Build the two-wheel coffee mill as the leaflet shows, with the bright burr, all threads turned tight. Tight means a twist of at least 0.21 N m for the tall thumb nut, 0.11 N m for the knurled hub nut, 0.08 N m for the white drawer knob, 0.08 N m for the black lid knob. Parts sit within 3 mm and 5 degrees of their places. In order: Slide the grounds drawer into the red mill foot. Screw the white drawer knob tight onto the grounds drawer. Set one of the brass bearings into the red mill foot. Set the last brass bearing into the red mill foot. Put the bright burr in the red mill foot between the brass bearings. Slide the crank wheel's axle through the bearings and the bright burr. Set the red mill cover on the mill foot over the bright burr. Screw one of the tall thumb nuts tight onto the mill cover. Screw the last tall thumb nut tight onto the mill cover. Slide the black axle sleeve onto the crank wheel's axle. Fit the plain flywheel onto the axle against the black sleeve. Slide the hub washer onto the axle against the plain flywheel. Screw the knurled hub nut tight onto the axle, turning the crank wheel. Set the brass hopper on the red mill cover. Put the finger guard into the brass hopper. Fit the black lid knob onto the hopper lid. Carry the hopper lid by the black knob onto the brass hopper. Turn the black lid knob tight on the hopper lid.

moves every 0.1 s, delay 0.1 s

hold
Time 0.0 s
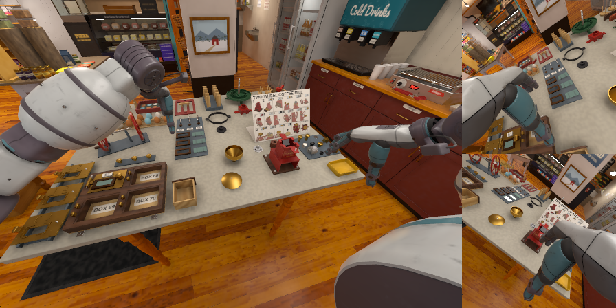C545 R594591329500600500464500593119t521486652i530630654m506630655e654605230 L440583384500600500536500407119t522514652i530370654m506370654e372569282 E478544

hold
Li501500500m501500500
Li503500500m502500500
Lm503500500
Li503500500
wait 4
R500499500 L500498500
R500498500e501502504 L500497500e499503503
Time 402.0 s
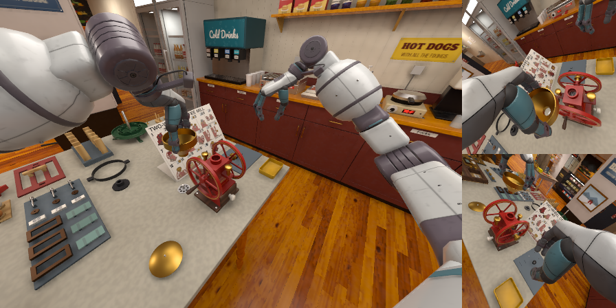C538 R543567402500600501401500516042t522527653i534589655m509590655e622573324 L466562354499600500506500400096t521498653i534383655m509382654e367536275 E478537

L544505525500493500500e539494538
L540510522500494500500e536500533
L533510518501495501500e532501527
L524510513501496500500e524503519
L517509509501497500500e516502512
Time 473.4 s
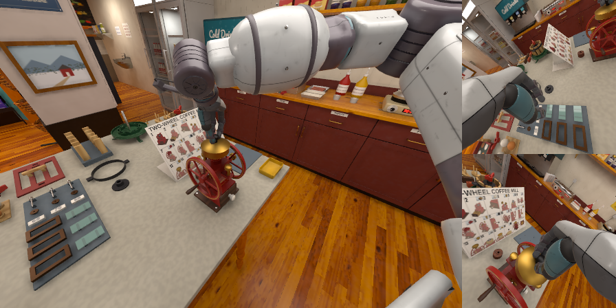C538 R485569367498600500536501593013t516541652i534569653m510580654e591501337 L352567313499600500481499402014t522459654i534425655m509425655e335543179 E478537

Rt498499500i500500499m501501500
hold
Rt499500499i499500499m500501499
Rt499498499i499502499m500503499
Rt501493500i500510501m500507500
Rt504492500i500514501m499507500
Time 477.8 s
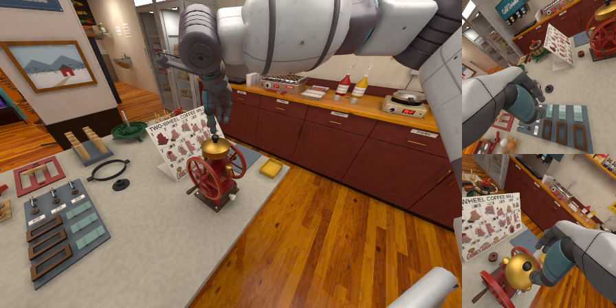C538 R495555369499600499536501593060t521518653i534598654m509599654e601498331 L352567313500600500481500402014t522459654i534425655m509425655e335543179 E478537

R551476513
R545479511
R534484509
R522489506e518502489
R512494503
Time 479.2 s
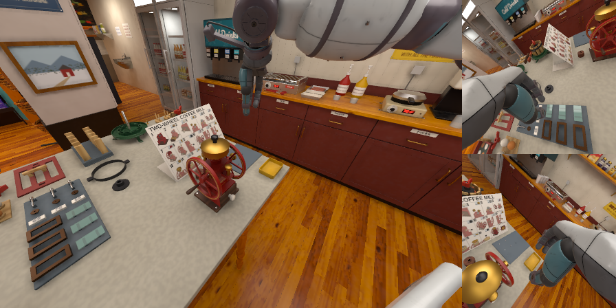C538 R517545374499600499536502593060t521518653i534598654m509599654e619501321 L352567313499600500481499402014t522459654i534425655m509425655e335543179 E478537

done
